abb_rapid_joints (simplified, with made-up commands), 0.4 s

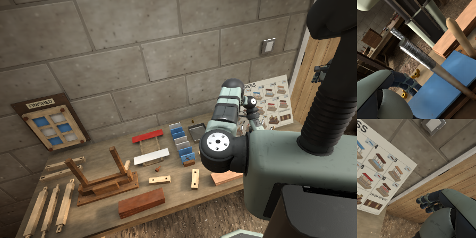R joints 146 28 39 96 47 -12 -25, 579 -209 326, 1 0 -100, 100 0 1, 81, tips 13 -10 103, 18 89 104, 3 90 105, -11 90 102. L joints 103 -7 5 62 -51 -65 -99, 457 41 68, -4 -1 -100, 87 50 -3, 52, tips 12 -5 104, 20 -69 105, 5 -70 106, -9 -35 51. Torso joints 749. Base. Camera -283 197 779, 75 25 -61, 23 -97 -12
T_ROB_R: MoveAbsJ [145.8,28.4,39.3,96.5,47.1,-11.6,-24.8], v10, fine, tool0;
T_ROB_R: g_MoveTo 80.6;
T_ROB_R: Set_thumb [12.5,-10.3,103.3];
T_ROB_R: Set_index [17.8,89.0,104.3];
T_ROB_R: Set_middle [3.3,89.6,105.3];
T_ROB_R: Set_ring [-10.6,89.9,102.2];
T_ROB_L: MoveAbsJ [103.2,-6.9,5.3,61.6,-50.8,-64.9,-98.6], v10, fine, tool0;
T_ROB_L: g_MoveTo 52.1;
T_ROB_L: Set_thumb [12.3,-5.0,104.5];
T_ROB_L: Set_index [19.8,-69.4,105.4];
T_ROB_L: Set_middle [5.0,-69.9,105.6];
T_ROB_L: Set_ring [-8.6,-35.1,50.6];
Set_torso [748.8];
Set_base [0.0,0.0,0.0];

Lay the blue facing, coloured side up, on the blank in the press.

T_ROB_R: MoveAbsJ [145.9,28.4,39.3,96.5,47.1,-11.6,-24.7], v10, fine, tool0;
T_ROB_L: MoveAbsJ [101.0,-7.2,5.0,59.8,-50.2,-64.6,-99.2], v40, fine, tool0;
T_ROB_L: g_MoveTo 37.2;
T_ROB_L: Set_thumb [12.8,-9.2,104.7];
T_ROB_L: Set_index [19.3,-66.6,105.3];
T_ROB_L: Set_middle [5.0,-68.5,105.5];
T_ROB_L: Set_ring [-8.6,-35.1,50.5];
